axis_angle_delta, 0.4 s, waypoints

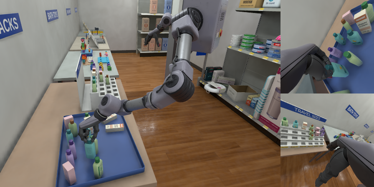R 432 -248 468, 0 0 -100, 100 0 0, 96, tips 15 -12 123, 26 105 124, 5 106 125, -16 106 122, -40 102 103. L 320 615 159, -8 24 -97, -93 -37 -1, 14, tips 15 -29 124, 21 -58 125, 5 -58 125, -11 -40 63, -27 -38 57. Base. Camera -215 1072 742, 44 -78 -44, -86 -50 3

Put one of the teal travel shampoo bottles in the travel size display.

right position: 0.0 0.0 0.0
left position: 5.4 -4.0 8.6; rotation: 0.94 0.22 -0.27 8.5; gripper: 0.0; thumb: 0.1 -1.1 -0.3; index: -0.1 0.6 -0.2; middle: 0.0 0.6 -0.3; ring: 0.0 -0.1 -0.5; little: 0.0 0.0 -0.3
base: 0.0 0.0 0.0
